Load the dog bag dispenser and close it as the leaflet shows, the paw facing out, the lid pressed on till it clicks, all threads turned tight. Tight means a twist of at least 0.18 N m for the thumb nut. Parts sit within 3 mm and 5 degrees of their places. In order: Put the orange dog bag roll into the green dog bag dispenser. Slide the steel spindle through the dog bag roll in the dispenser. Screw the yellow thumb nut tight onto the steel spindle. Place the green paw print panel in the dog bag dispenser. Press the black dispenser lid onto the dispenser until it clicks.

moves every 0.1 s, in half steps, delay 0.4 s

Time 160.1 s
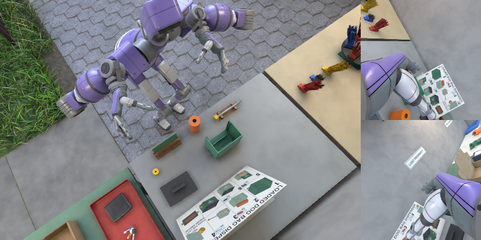C568 R454687324583519447446500416096t515488623i521606624m504606625r487607622e370723359 L518711394480517404407467514096t515512623i521394624m504394625r487393622e561731472

hold
R500496500 L500496500
R499486502e502490496 L499486502e499486502
R496470503e503478495 L497470501e496472504
R497458501e501462498 L497458501e496460507
R500448500498500499500e493444510 L500448500e495452506
R500444500e490436515 L501444503498500499500e495450506
R499444502e492438512 L499444502498500499500e495450506
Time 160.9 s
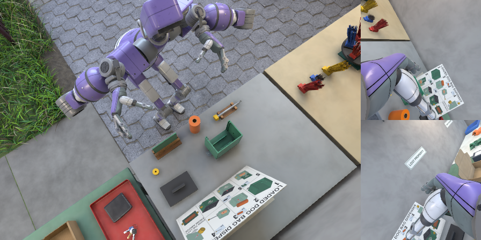C568 R454685324583519447446500416096t515488623i521606624m504606625r487607622e370722359 L518708394480517404406467514096t515512623i521394624m504394625r487393622e560730472

R499446502e496442509 L500446500e495450506
R500456500e497452505 L500456500e495456506
R500460500e496456504 L500460500e496460509
R499458502e496454504 L500458500e496458509
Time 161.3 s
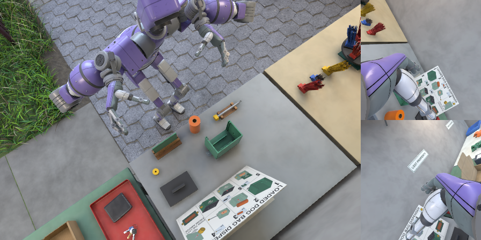C568 R453673324583518447446500416096t515488623i521606624m504606625r487607622e369712360 L517697394480516403406468514096t515512623i521394624m504394625r487393622e559720473

R499456502e496452504 L500456500e495458511
R500454500e495448506 L500456500e493456510
R500456500e495450506 L500458500e494458513
R500462500e493454505 L500462500e494462513
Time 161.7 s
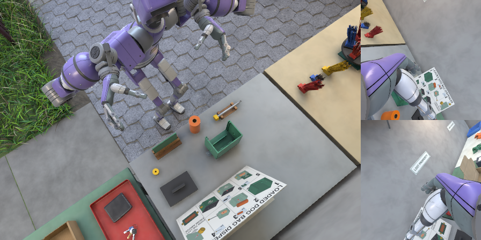C568 R453664324583518447446500416096t515488623i521606624m504606625r487607622e368701362 L517688394480516404406468514096t515512623i521394624m504394625r487393622e558711474

R501466498e493454505 L500466500e493464514
R504472497e495458502 L501472498e491468518
R506490496502500501500e499474497 L504488497502500501500e494484513
R504502496e502492496 L505502498
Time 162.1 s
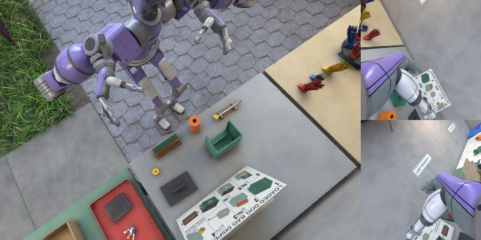C568 R453654324583518447446500416096t515488623i521606624m504606625r487607622e366690363 L517679394480516403406468514096t515512623i521394624m504394625r487393622e557702477

R502504496e503500499
R497496501500500500500
hold
R499496502
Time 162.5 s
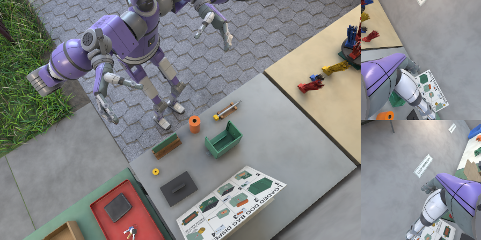C568 R454650324583519447446500416096t515488623i521606624m504606625r487607622e365682364 L518674394480517404407467514096t515512623i521394624m504394625r487393622e555696480

L500506496503502499500t500495501i500505501m500505500r500505500
L501526489505508498500t500490501i500510501m500511500r500511500
L499548484510518494500t500492501i500507501m500512500r500512500
L499566479513524491500t500494500i500505500m500505500r500505500
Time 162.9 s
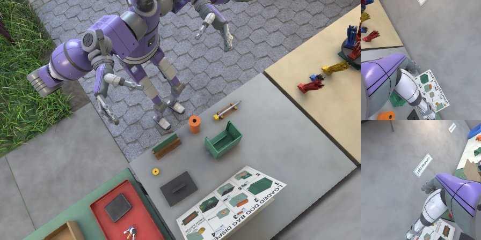C568 R454650324583519447446500416096t515488623i521606624m504606625r487607622e366682364 L518675394480517404406467514096t515512623i521394624m504394625r487393622e556696480

L499582475513530488500t500497500i500502500r500503500
L497596470510536485500t500484501i500509501m500503500
L496608467506542483500t500498500i500499500m500501500
L495612469504542484500t500488500i500506500m500505500
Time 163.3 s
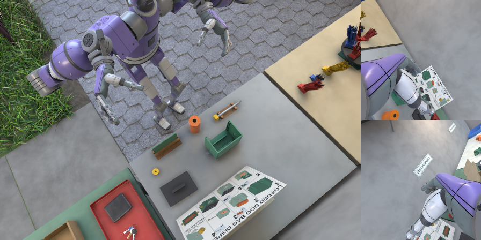C568 R454651324583519447446500416096t515488623i521606624m504606625r487607622e365682364 L518682392472523407407469520084t515503624i521403626m504405625r488405622e556700482

L495618469498540486500t500506499i500498499m499500500
L495620469493536487500m500499500
L495618469489532490500m500498500e482556527
L495618469487528494500
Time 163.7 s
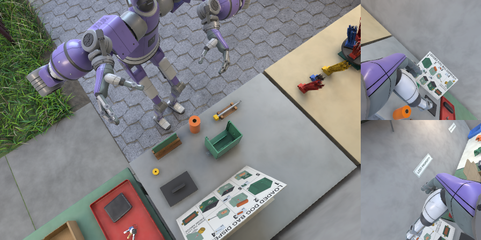C568 R454651324583519447446500416096t515488623i521606624m504606625r487607622e365682364 L516703386452533419413477543072t515494625i521407626m504407625r488406622e556713489

L495618469484526496500
L495618470485522499500t500501500
L495614470485516499500
L496602471489512499500
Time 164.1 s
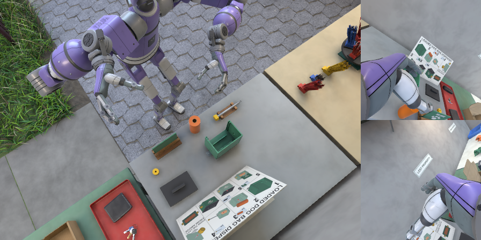C568 R454650324583519447446500416096t515488623i521606624m504606625r487607622e365682364 L515727380436534431425487564077t515499624i521407625m504407625r488406622e552727496

L495594473493510496500
L496580476496508496500
L495572479500508496500
L495562479501508494500
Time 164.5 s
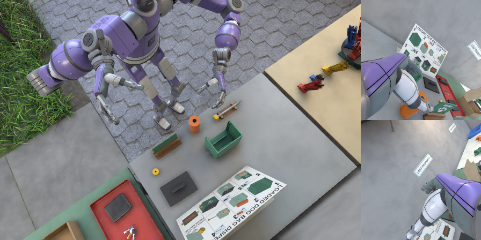C568 R454650324583519447446500416096t515488623i521606624m504606625r487607622e365682364 L513751374426528438435495576078t515500624i521407625m504407625r488406622e548737496

L496552482501506494500
L495542484503504495500
L495528488503502495500
L496514494
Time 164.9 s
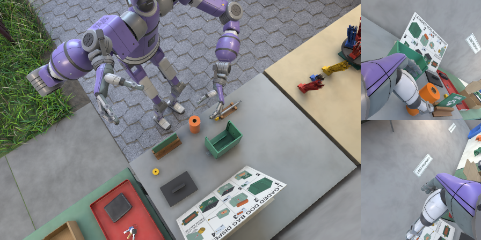C568 R454650324583519447446500416096t515488623i521606624m504606625r487607622e365682364 L512768369423529443440499580078t515500624i521407625m504407625r488406622e547739488

hold
hold
hold
L484510487
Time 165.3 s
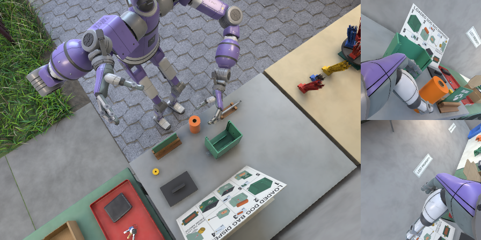C568 R454650324583519447446500416096t515488623i521606624m504606625r487607622e365682364 L511776366423532445442500582078t515500624i521407625m504407625r488406622e546738482

L469520473
L457526465
L457522465
L461518471
L472512479
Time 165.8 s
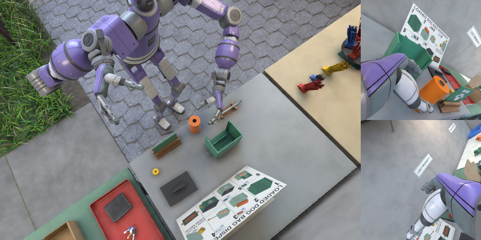C568 R454650324583519447446500416096t515488623i521606624m504606625r487607622e365682364 L510776365423532445442500582078t515500624i521407625m504407625r488406622e545740481

L485508490
L495504497
hold
L500498500502502501500
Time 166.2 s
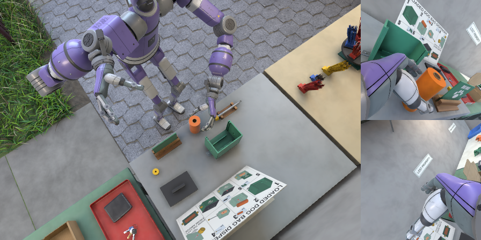C568 R454650324583519447446500416096t515488623i521606624m504606625r487607622e365682364 L501781358423532445442500582078t515500624i521407625m504407625r488406622e539747475

hold
L501500498500500500500
L500500500
hold
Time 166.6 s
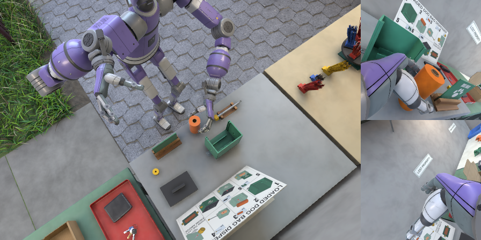C568 R454650324583519447446500416096t515488623i521606624m504606625r487607622e365682364 L500782357423532445442500582078t515500624i521407625m504407625r488406622e537749474

Lt500496500i500504500m500503500r500503500
L500502500t500494500i500506500m500505500r500505500
Lt500494500i500506500m500505500r500505500
Lt500494500i500506500m500505500r500505500
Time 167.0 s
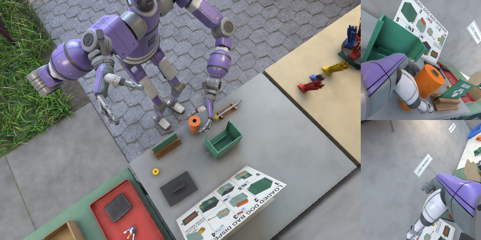C568 R454650324583519447446500416096t515488623i521606624m504606625r487607622e365682364 L500782357422532446443500582078t515500624i521407625m504407625r488406622e537748473

Lt500495500i500506500m500505500r500505500
Lt500495500i500505500m500505500r500505500
Lt500495500i500505500m500505500r500505500
Lt500496500i500505500m500505500r500505500
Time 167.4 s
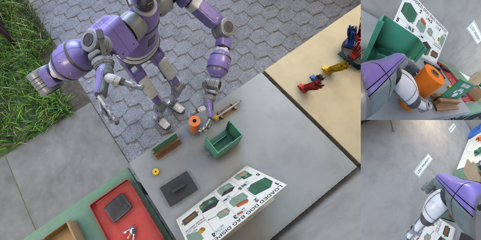C568 R454650324583519447446500416096t515488623i521606624m504606625r487607622e365682364 L500782357423532446443500582068t515495624i521412625m504411625r488411622e537748473

Lt500496500i500499500m500505500r500505500
Lt500501500m500505500r500505500
Lt500497500i500503500m500501500r500505500
Lt500488499i500508499m500502499
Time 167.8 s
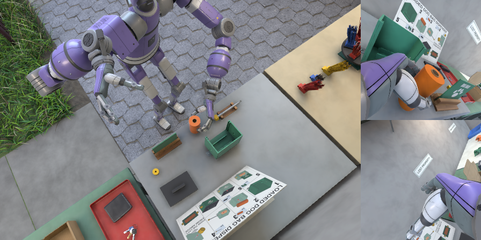C568 R454650324583519447446500416096t515488623i521606624m504606625r487607622e365682364 L500782357423532446443500582056t515489624i521419625m504417625r488417622e537748473

Lt501478497i500512499m500504499r500502500
Lt501476497i500511499m500505499
L500496500t501476496i500512499m500507499r500503499
L500478500501500498500i499513498
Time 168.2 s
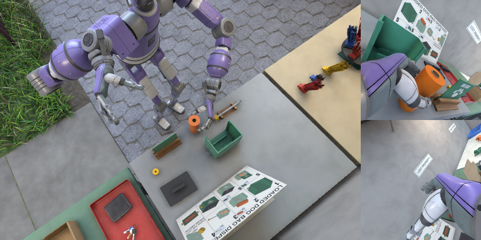C568 R454650324583519447446500416096t515488623i521606624m504606625r487607622e365682364 L500782357423532446443500582054t515489624i521419625m504421626r488422622e537748473

L501458498503500495500t501478496
L510448494504496482500e508492506
L520450487510492467500e505492498
L533448478512488453500e507482481
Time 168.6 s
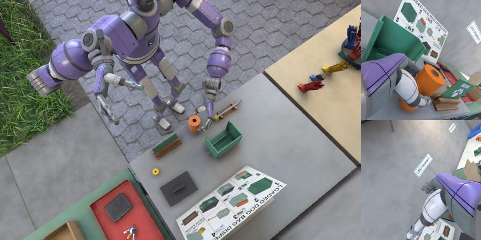C568 R454650324583519447446500416096t515488623i521606624m504606625r487607622e365682364 L499782357423533446443500582050t516486624i521421625m504420625r487422622e537748473

L542440470515484443500e512464463
L543442468519484440500
L540444469520482441500
L534456472522482442500
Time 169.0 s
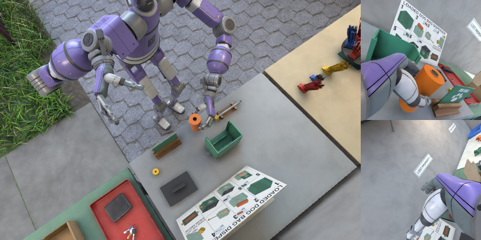C568 R454650324583519447446500416096t515488623i521606624m504606625r487607622e365682364 L502774356429544445441504580050t515486624i520422625m503421625r487422621e539747474

L529462472522482442500
L528466471525482441500
L525474472525482441500e477430421
L522484473522484446500t500478496i500513498e474422427
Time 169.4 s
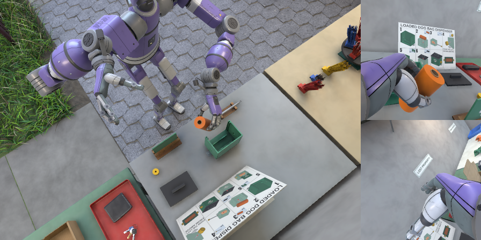C568 R454650324583519447446500416096t515488623i521606624m504606625r487607622e365682364 L512763350460575447436519575050t516486624i520422625m503421625r487422621e541737465

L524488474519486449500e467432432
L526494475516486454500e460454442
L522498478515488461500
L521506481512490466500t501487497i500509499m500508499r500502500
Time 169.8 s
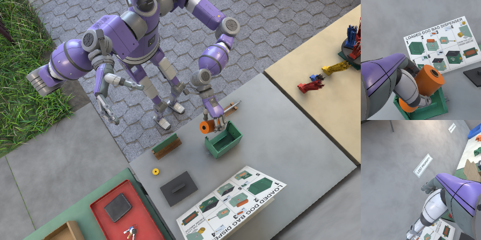C568 R454650324583519447446500416096t515488623i521606624m504606625r487607622e365682364 L519757344501591459438533571050t516486624i520422625m503421625r487422621e538725449

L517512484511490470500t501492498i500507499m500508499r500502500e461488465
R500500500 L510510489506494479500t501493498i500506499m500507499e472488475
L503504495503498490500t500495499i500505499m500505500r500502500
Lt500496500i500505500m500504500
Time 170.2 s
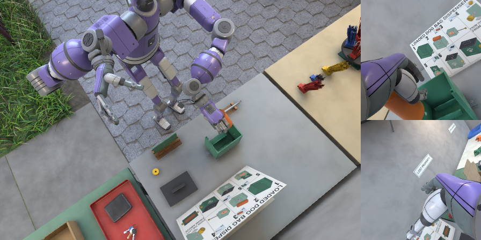C568 R454650324583519447446500416096t515488623i521606624m504606625r487607622e365682364 L525755340535589472444544570021t516466621i520434623m504427624r487425621e531714437

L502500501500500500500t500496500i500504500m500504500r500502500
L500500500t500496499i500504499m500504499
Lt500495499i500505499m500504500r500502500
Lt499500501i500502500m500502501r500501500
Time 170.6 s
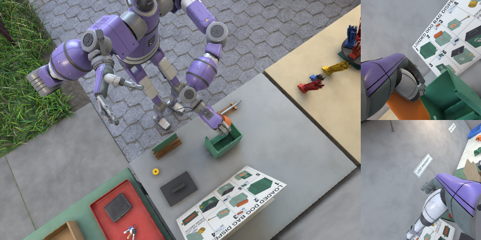C568 R454650324583519447446500416096t515488623i521606624m504606625r487607622e365682364 L528757337550584479448549570004t517457619i520442622m504436623r487427621e525712432

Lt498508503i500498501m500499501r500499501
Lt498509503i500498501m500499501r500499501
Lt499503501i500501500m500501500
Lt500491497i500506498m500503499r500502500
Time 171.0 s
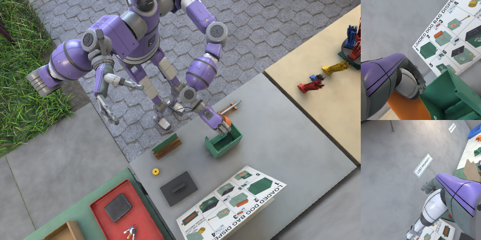C568 R454650324583519447446500416096t515488623i521606624m504606625r487607622e365682364 L528757338550584479448549570000t517455620i521444623m504441623r487429621e525712432

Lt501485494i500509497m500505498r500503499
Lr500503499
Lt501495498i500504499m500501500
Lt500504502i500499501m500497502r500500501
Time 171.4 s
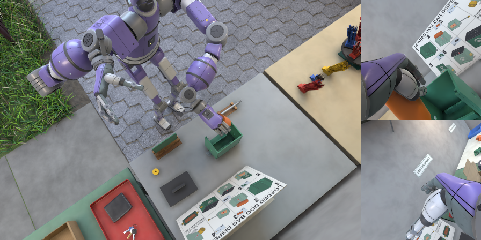C568 R454650324583519447446500416096t515488623i521606624m504606625r487607622e365682364 L528757338550584479448549570005t516462623i521443624m504441624r487429622e525712432

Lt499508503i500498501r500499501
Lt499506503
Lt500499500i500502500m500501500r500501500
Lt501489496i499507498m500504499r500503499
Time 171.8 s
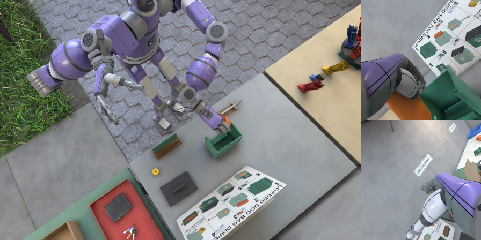C568 R454650324583519447446500416096t515488623i521606624m504606625r487607622e365682364 L528757338550584479448549570000t516455620i521446623m504445623r487432621e525712432

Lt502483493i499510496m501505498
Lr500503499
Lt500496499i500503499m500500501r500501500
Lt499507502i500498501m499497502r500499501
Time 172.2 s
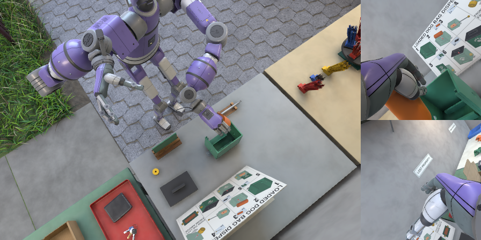C568 R454650324583519447446500416096t515488623i521606624m504606625r487607622e365682364 L528757338550584479448549570003t516461623i521445624m504443624r487431622e525712432

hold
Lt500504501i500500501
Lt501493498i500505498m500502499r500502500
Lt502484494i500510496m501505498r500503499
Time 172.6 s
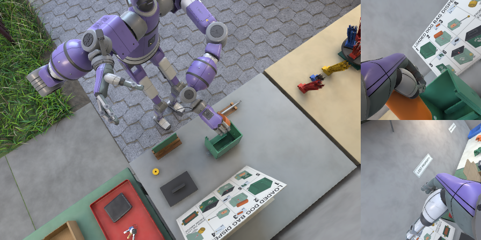C568 R454650324583519447446500416096t515488623i521606624m504606625r487607622e365682364 L528757338550584479448549570000t516455621i521446624m505447623r488434621e525712432

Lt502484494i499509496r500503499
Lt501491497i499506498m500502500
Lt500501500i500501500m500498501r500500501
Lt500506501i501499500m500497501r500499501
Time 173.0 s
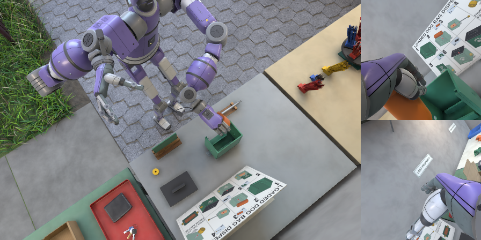C568 R454650324583519447446500416096t515488623i521606624m504606625r487607622e365682364 L528757338550584479448549570000t516459622i521446625m504444625r487434622e525712432

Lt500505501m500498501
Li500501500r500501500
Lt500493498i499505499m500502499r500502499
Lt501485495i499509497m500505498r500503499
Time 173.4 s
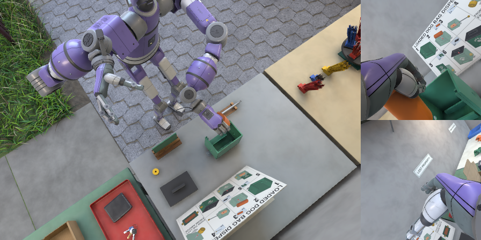C568 R454650324583519447446500416096t515488623i521606624m504606625r487607622e365682364 L528757338550584479448549570000t515456622i521446625m504447624r487436621e525712432

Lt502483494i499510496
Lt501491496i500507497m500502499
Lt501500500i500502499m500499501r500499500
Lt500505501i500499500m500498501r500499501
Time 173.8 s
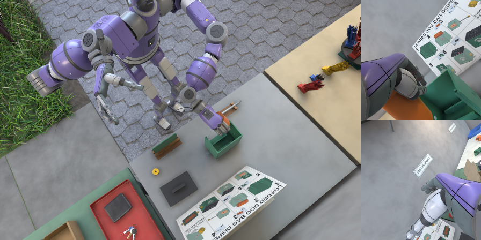C568 R454650324583519447446500416096t515488623i521606624m504606625r487607622e365682364 L528757338550584479448549570000t516459622i521447625m504446625r487436621e525712432

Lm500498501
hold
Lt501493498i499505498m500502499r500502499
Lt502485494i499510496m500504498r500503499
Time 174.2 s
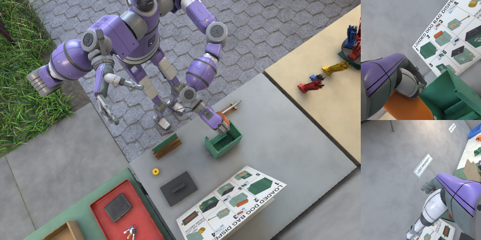C568 R454650324583519447446500416096t515488623i521606624m504606625r487607622e365682364 L528757338550584479448549570000t515456622i522447625m504448624r487438621e525712432

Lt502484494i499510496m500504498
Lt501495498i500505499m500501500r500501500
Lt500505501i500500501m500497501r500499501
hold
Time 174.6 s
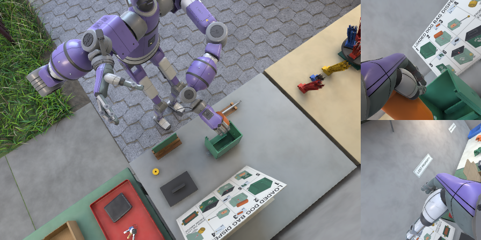C568 R454650324583519447446500416096t515488623i521606624m504606625r487607622e365682364 L528757338550584479448549570000t515458622i521447624m504447625r487438622e525712432

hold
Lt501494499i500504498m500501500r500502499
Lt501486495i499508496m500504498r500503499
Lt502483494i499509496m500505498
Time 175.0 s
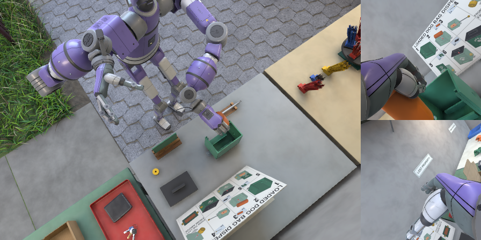C568 R454650324583519447446500416096t515488623i521606624m504606625r487607622e365682364 L528757338550584479448549570000t515457622i521447625m504448624r487440621e525712432

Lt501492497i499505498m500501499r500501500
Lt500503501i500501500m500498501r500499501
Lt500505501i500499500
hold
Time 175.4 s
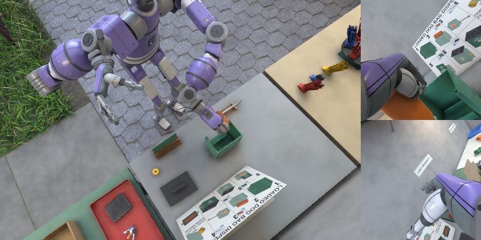C568 R454650324583519447446500416096t515488623i521606624m504606625r487607622e365682364 L528757338550584479448549570000t515457622i521448625m504448624r487441621e525712432

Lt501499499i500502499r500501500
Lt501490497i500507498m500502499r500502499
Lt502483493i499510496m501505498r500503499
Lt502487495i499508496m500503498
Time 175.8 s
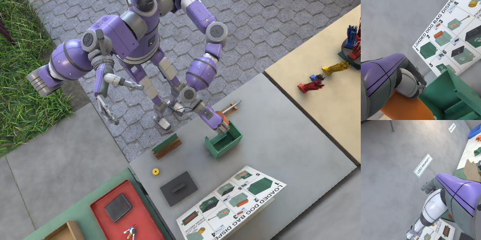C568 R454650324583519447446500416096t515488623i521606624m504606625r487607622e365682364 L528757338550584479448549570000t514458622i521447625m504447624r487441622e525712432

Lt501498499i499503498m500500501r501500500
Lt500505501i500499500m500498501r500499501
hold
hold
